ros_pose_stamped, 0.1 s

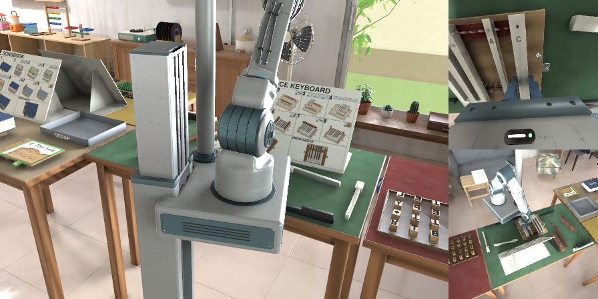R 15 357 838, -3 -13 -99, 96 -28 0, 22. Base. Camera 173 -821 1431, -18 89 -43, 98 21 2
pose: {position: {x: 0.0151, y: 0.3568, z: 0.8377}, orientation: {x: 0.797, y: 0.600, z: -0.053, w: 0.041}}
gripper: {position: 0.0217}
base: {forward: 0.0000, left: 0.0000, turn_left: 0.000}

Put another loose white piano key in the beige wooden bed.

pose: {position: {x: 0.0151, y: 0.3569, z: 0.8328}, orientation: {x: 0.797, y: 0.600, z: -0.053, w: 0.040}}
gripper: {position: 0.0005}
